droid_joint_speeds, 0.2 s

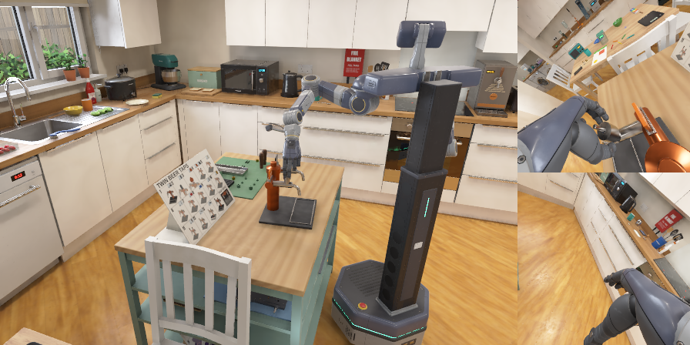R joints 95 24 -43 122 46 -105 -24, 330 -405 256, 0 0 -100, 100 0 0, 96, tips 15 -12 123, 21 106 124, 4 106 125, -13 107 122, -28 104 102. L joints 27 95 106 107 -109 -41 32, 53 587 245, 1 -1 -100, 90 -44 1, 41, tips 15 -18 125, 23 -75 126, 6 -75 126, -10 -40 66, -22 -39 59. Torso joints 688. Base. Camera -1194 1183 877, 85 -32 -42, -35 -94 0

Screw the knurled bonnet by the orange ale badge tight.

[0.00, 0.03, 0.02, 0.01, 0.03, -0.02, 0.02, 0.00, 0.000, 0.000, 0.000, 0.000, 0.000, 0.000, 0.000, 0.000, 0.000, 0.000, 0.000, 0.000, 0.000, 0.000, 0.000, 0.12, -0.42, -0.41, -0.61, -0.65, -1.21, 1.89, 0.57, 0.000, 0.000, 0.000, 0.000, 0.000, 0.000, 0.000, 0.000, 0.000, 0.000, 0.000, 0.000, 0.000, 0.000, 0.000, -0.008, 0.000, 0.000, 0.00]
